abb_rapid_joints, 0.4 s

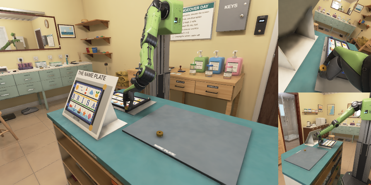R joints 31 34 23 -85 152, 334 -586 37, 5 -23 -97, -99 -12 -2, 11, tips 16 29 124, 15 65 126, 6 45 63, -10 43 56. Torso joints 933. Base. Camera 1005 -930 367, -80 51 -32, 54 84 -3
MoveAbsJ [31.2,34.1,22.6,-85.1,151.8], vmax, fine, tool0;
g_MoveTo 11.1;
Set_thumb [16.1,28.8,124.4];
Set_index [15.4,64.7,125.5];
Set_middle [6.2,45.2,62.6];
Set_ring [-9.9,42.8,55.6];
Set_torso [932.6];
Set_base [0.0,0.0,0.0];

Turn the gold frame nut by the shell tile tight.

MoveAbsJ [31.3,34.1,22.4,-84.9,151.7], vmax, fine, tool0;
g_MoveTo 19.2;
Set_thumb [16.1,22.3,124.6];
Set_index [15.2,71.7,125.7];
Set_middle [6.2,44.7,64.0];
Set_ring [-9.8,42.3,57.1];
